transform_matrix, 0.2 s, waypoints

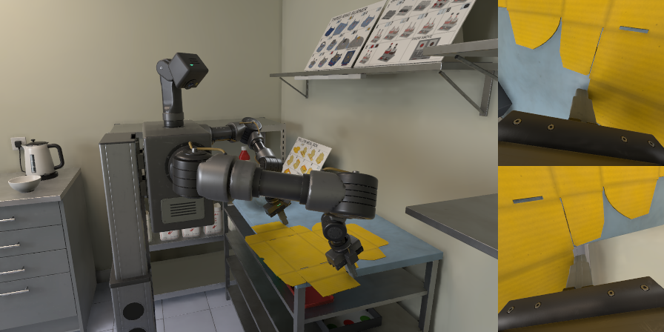R 577 -222 858, 42 5 -90, 90 10 43, 0. L 527 220 865, 43 5 -90, -90 -10 -43, 0. Base. Camera -37 -1055 1479, 29 92 -25, 95 -30 -1
right matrix: -0.112 0.899 0.424 0.577 0.994 0.102 0.045 -0.222 -0.003 0.426 -0.905 0.858; gripper: 0.000
left matrix: 0.114 -0.897 0.427 0.527 -0.994 -0.102 0.050 0.220 -0.002 -0.430 -0.903 0.865; gripper: 0.000
base: 0.000 0.000 0.000

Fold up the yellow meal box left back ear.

right matrix: -0.050 0.905 0.421 0.544 0.999 0.047 0.017 -0.228 -0.004 0.422 -0.907 0.858
left matrix: 0.053 -0.906 0.421 0.519 -0.999 -0.049 0.020 0.216 0.003 -0.421 -0.907 0.864
